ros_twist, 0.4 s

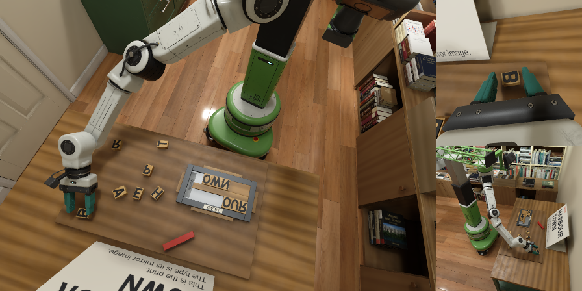R 997 -257 58, 72 32 -61, 41 -91 0, 54. Base. Camera 862 155 794, -38 -16 -91, -49 87 6

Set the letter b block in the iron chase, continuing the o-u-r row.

twist: {linear: {x: 0.019, y: 0.009, z: -0.035}, angular: {x: 0.00, y: 0.00, z: 0.00}}
gripper: {position: 0.057}
cmd_vel: {linear: {x: 0.000, y: 0.000}, angular: {z: 0.000}}
